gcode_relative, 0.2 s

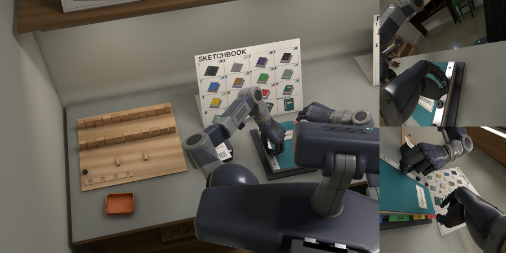R 659 27 96, 38 41 -83, 4 89 45, 9, tips 15 30 124, 15 64 126, 6 44 74, -10 40 66, -21 39 60. L 529 132 61, 0 0 -100, 43 90 0, 12, tips 16 -34 124, 24 -60 125, 6 -62 125, -10 -41 57, -22 -41 51. Base. Camera -494 141 1422, 61 18 -77, 23 -97 -4

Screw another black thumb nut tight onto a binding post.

T2 G91 G1 X-0.8 Y0.4 Z-0.1 A0.0 B0.1 C6.3 S12.1
T2 M100 (thumb) -0.4 9.2 2.1
T2 M100 (index) 0.8 -5.1 1.0
T2 M100 (middle) 0.0 -6.2 2.0
T2 M100 (ring) 0.9 0.7 1.5
T2 M100 (little) -0.4 -0.2 1.1
